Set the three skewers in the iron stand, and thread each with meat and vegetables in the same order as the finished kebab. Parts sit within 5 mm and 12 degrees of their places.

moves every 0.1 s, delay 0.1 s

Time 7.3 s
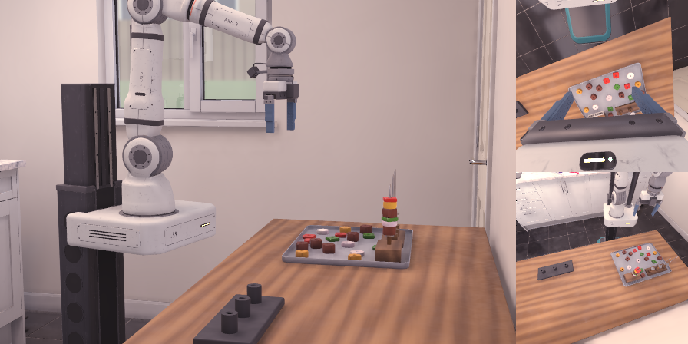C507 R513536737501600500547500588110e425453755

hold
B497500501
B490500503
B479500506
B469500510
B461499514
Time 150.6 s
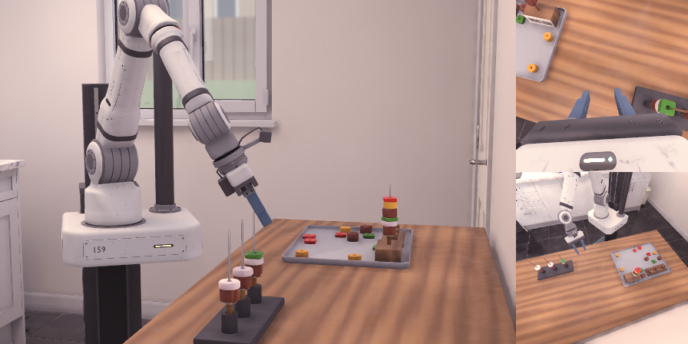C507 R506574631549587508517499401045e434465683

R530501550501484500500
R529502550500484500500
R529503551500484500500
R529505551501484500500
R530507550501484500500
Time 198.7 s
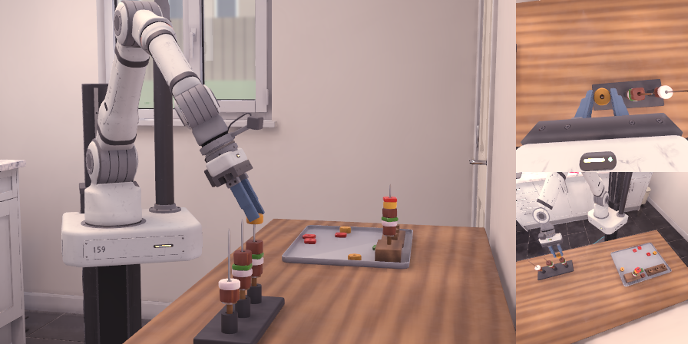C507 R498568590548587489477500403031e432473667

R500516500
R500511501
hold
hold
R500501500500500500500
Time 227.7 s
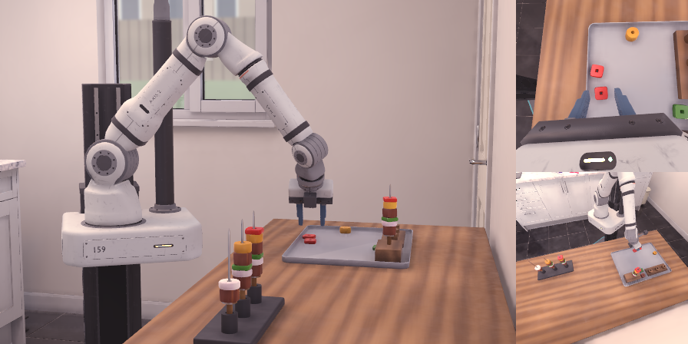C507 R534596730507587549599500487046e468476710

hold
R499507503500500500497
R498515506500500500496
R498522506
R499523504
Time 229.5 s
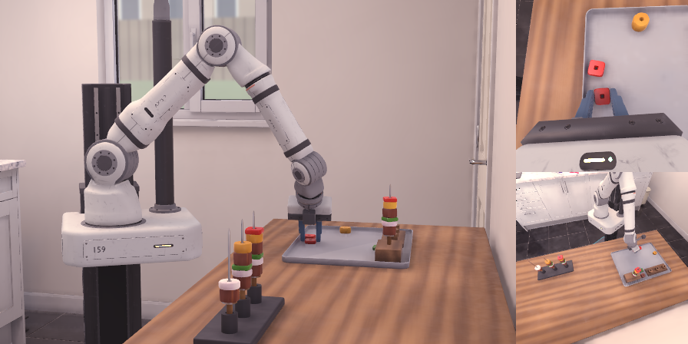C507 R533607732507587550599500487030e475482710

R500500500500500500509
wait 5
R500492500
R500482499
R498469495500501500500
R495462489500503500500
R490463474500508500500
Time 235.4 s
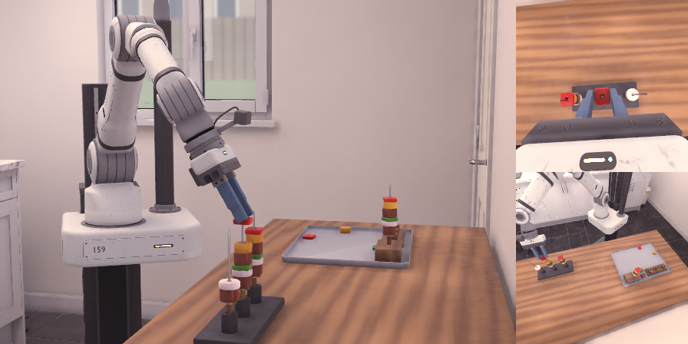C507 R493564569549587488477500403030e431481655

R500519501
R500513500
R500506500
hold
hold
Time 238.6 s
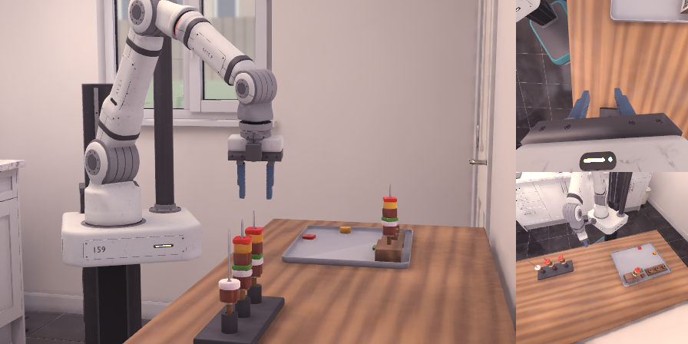C507 R499564640499599511600500507046e439464689

R520507532500450500500
R520507531500450500500
R520507530500451500500
R520507529501451500500
R522508529501451500500
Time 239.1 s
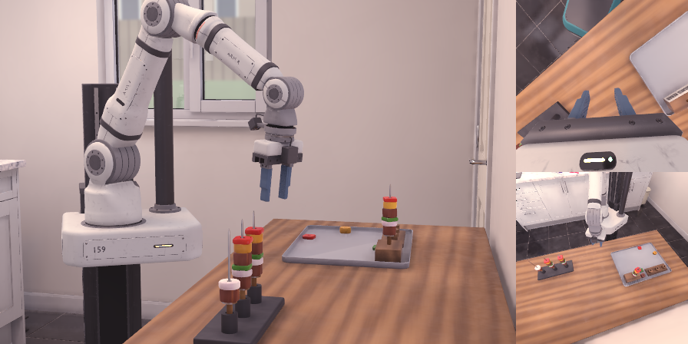C507 R509568656491599505558501582046e446465695

R524508530501451501500
R526509530501451501500
R528510530501451502500
R530511530500451503500
R532512531499451503500
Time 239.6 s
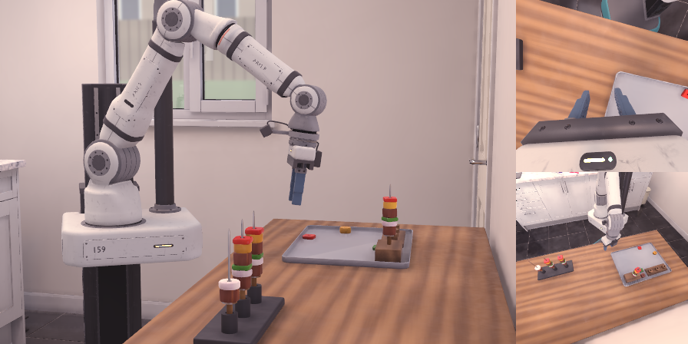C507 R522573671487599496474500597046e456469702

R535514533498451503500
R537515534497451504500
R540516534495453504500
R541517533494455503500
R542518533493458502500
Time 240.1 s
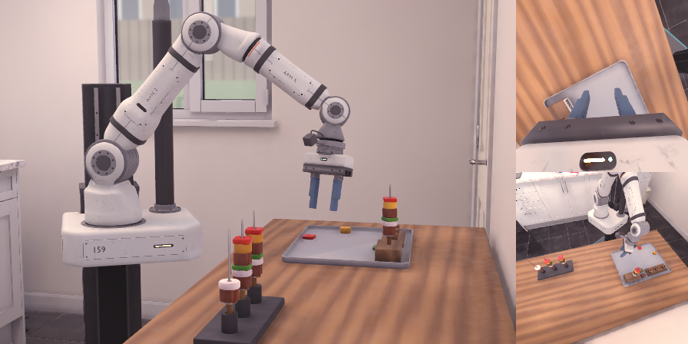C507 R541580689490597479410500543046e470477712

R543518532492462502500
R544519531490465500500
R545520530489468499500
R542520527489473498500
R539518523490478497500
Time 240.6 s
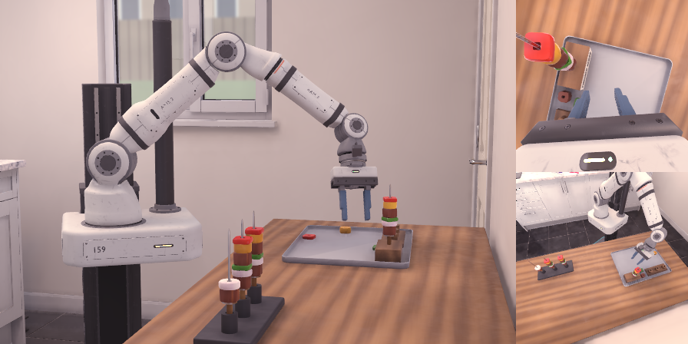C507 R564590705507592461402499480046e482489724

R531515517492484497500
R522510512494490497500
R513506507497495497500
R505502502499498498500
hold
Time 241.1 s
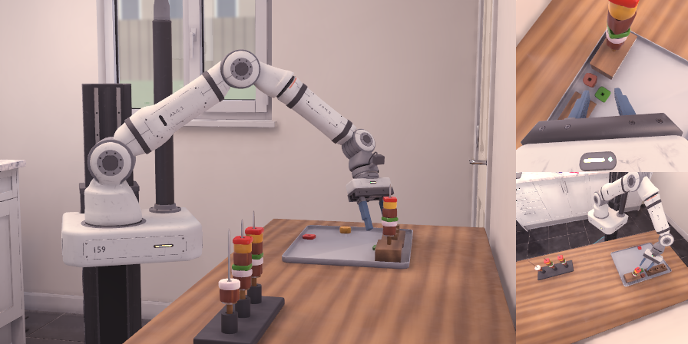C507 R576596712520587454408500460046e487496729

hold
R500500500
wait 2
R500507498500499500504
R499515495500498500500
R499522495500498501500
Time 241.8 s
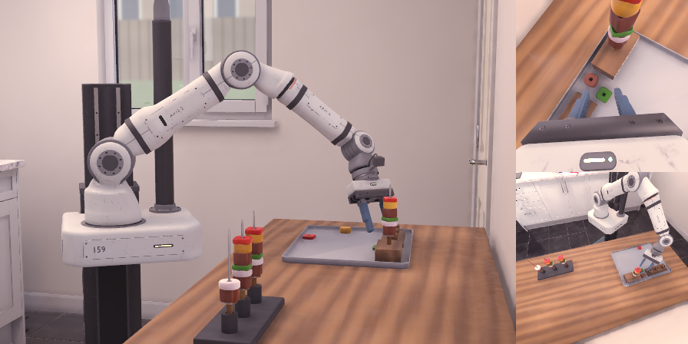C507 R576599711521587454409500459050e487497729

R499522497500499500497
R500518499500499500500
R500513500
R500506500500500500497
hold
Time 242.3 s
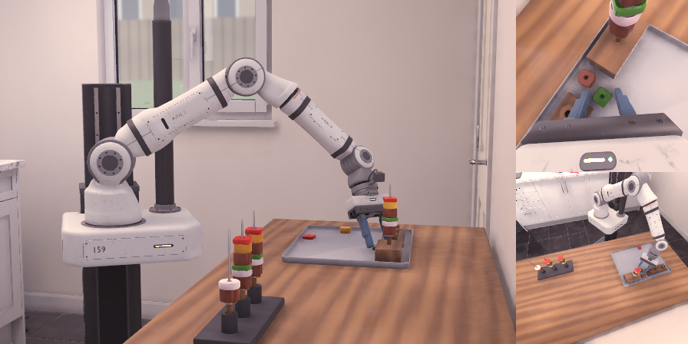C507 R576607710521587455409500458044e490501729

R500500500500500500497
hold
R500500500500500500497
hold
hold
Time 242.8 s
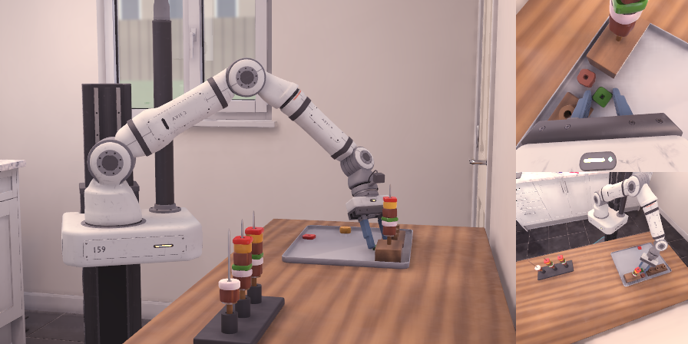C507 R576607710521587455409500458038e490501729

hold
R500499500500500500497
R500499500500500500496
R500500500500500500509
R500500500500500500509
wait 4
R500492500
R499482499
R497469497501502500500
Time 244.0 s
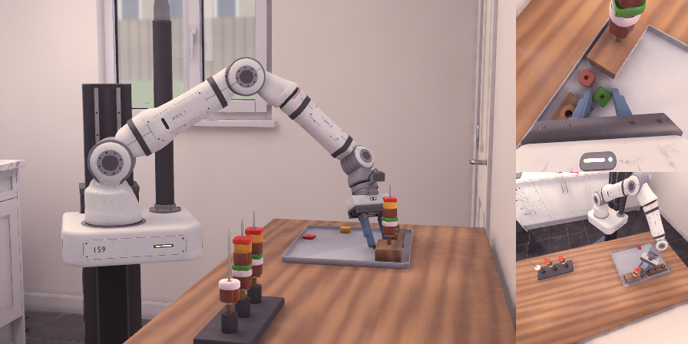C507 R576604710521587455409500458038e489499728

R493460493503504501500
R485457484506508503500
R476458475509512504500
R469462469512516504500
R466466467513518503500
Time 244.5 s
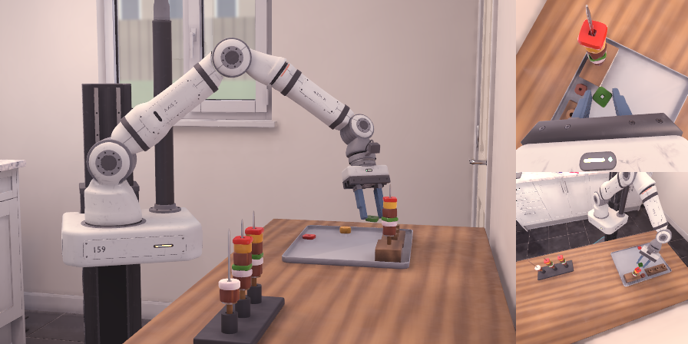C507 R567583701510592463404500473038e479486721

R465470465512521502500
R465472463511526502500
R465474461510532501500
R465476459508538500500
R466479458506544498500
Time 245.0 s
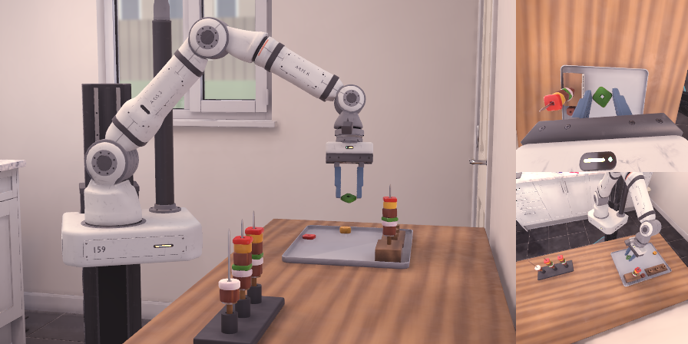C507 R549569682496598481403500523038e467476708

R466481458504548498500
R467483459503550498500
R469484461502550498500
R471486462501551498500
R473487463500551499500
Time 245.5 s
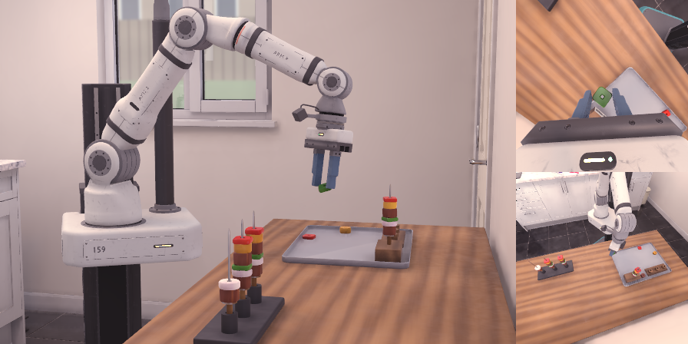C507 R532561661489599495456500590038e458472697

R474488464500551499500
R475489464500551499500
R476489465499551499500
R477490465499551500500
R479491466499551501500
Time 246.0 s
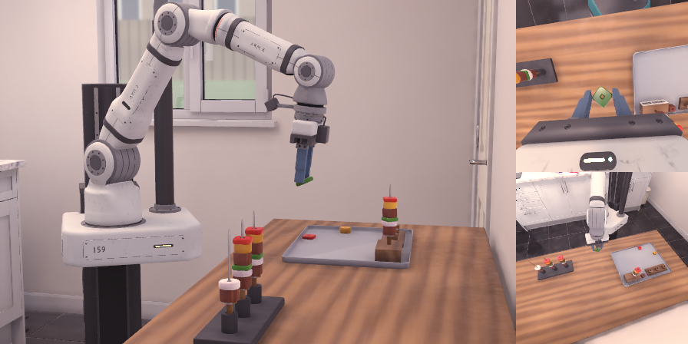C507 R520555643491599505544500590038e451470689

R479492465500551501500
R480492464500550500500
R479492462500550500500
R479493460501551501500
R479495458501551501500
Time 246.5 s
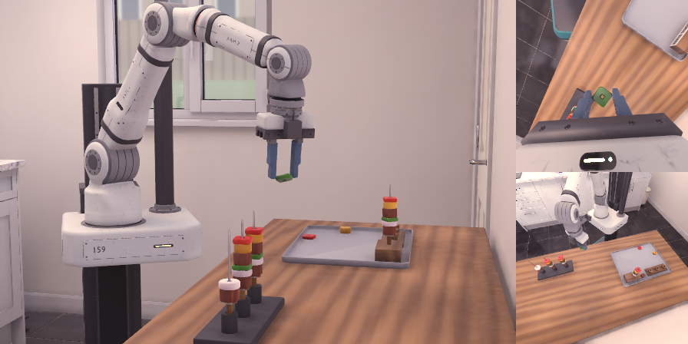C507 R509551623498599512598500521038e446472679

R479495456502551500500
R478495454503551499500
R477497452504551498500
R478499449504550498500
R477500447504548496500
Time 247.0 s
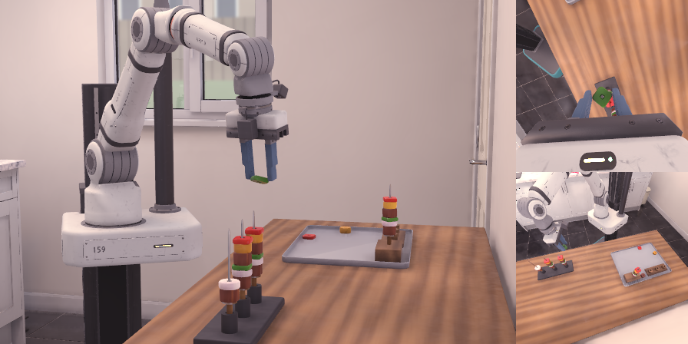C507 R498549599512598515577500436038e440476666

R477501446504545494500
R477503446503542492500
R478504446503540492500
R478506446502537490500
R478508446500533489500
